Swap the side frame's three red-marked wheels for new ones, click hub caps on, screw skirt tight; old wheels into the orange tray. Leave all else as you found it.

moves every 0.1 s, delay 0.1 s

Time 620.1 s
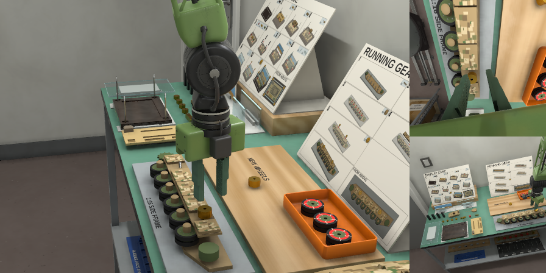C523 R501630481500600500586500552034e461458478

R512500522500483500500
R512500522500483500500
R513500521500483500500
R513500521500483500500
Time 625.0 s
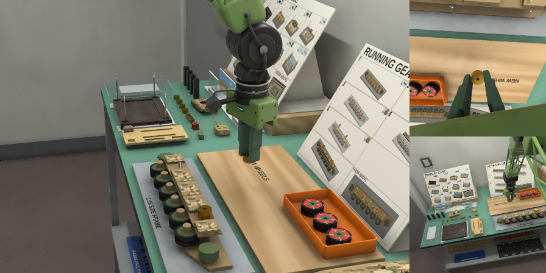C523 R519632521500600500446500584024e462470505

R484493502500482500500
R483496502500482500500
R483498501500483500500
R483498501500483500500
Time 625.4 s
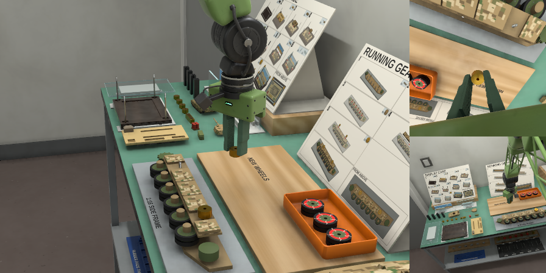C523 R511629522500600500423500564024e458464507

R483499501500483500500
R482500502499483500500
R482500502499483501500
R482500502500483501500
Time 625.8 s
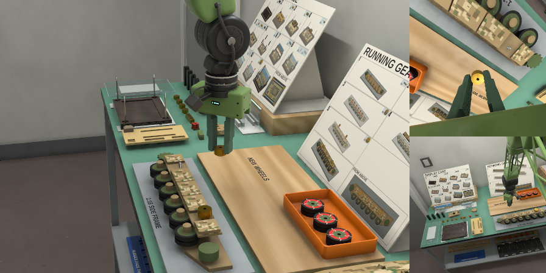C523 R503629523500600500409500541024e456461509

R483500501500482500500
R482499502500482500500
R482500502500483500500
R483501501500483500500
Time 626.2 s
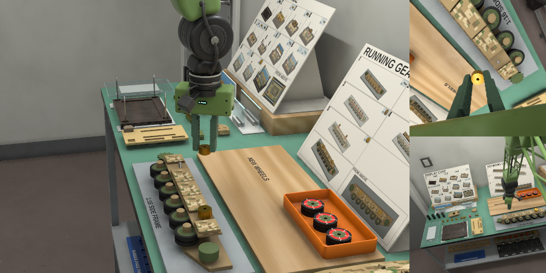C523 R496629523500600500401500515024e454458510

R483502501500483500500
R482502502500483500500
R483503502500483501500
R485506502500483501500
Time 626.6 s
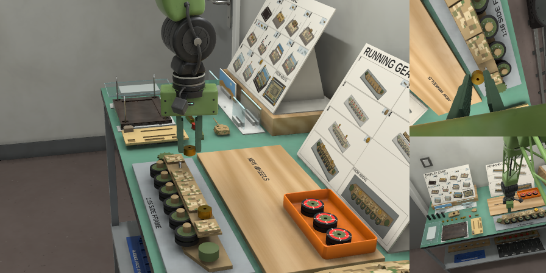C523 R488630524500600500401500488024e453457512

R489507501500486500500
R494507500500492500500
R498505500500497500500
hold
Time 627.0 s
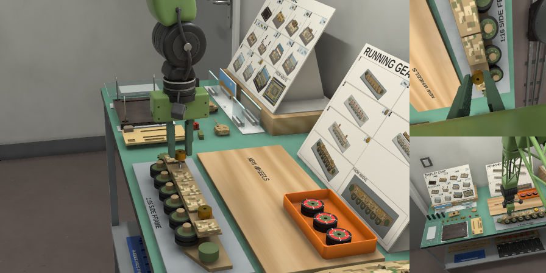C523 R485633524500600500403500474024e453459514

hold
hold
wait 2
R500501500
R500504500
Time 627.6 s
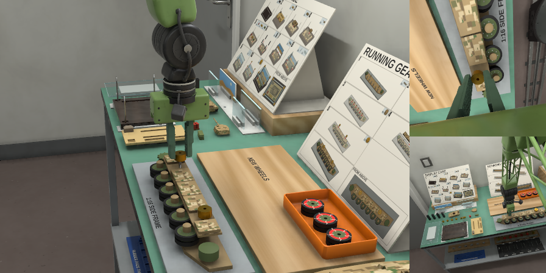C523 R485633524500600500403500474024e453459514

R500505500
R500505500
R500504500
R500505500
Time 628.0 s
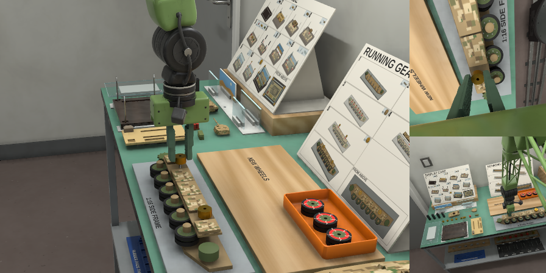C523 R485635524500600500403500474024e454461514

R500504500
hold
R500500500
hold
hold
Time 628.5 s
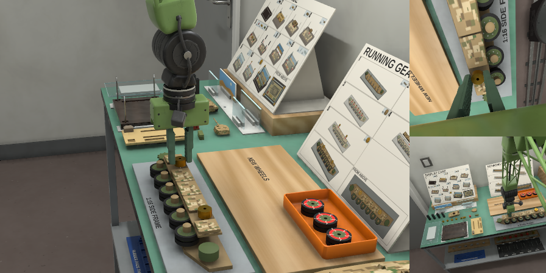C523 R485636524500600500403500474024e455461514

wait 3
R500500500500516500500
R500501500500532500500
R500501500500538500500
R500501500500538500500
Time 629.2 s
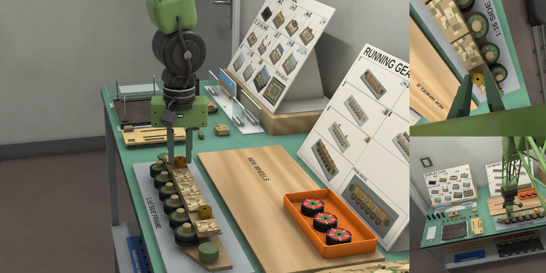C523 R485636524500600500401500513024e455462514

R500501500500538500500
R501501500500538500500
R501501500500538500500
R501501500500538500500
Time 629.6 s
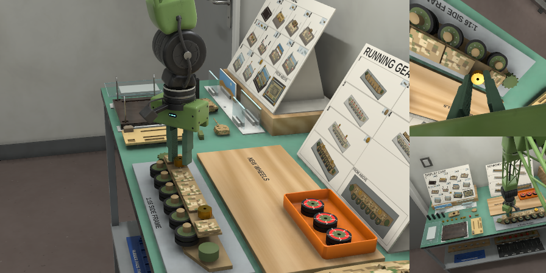C523 R485636524500600500425500566024e455462514

R501501500500538500500
R501501500500539499500
R501501500500539500500
R501501500500538500500
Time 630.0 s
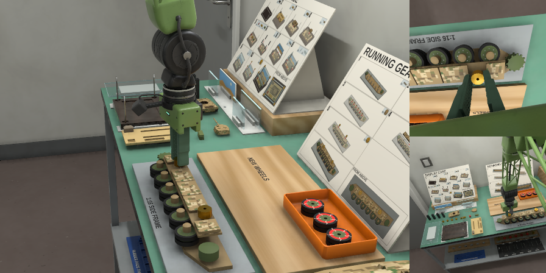C523 R485636524500600500468500595024e455462514

R501501500500538500500
R501501500500538500500
R501501500500538499500
R501501500500538499500
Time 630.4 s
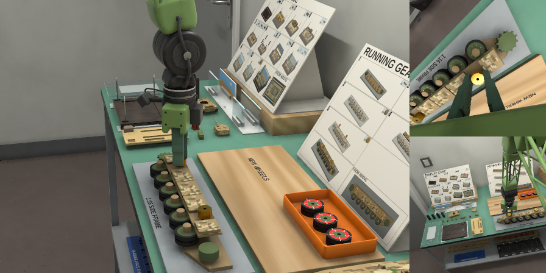C523 R485636524500600500533500595024e455462514

R501501500500538500500
R501501500500538500500
R501501499500538500500
R501501499500538500500
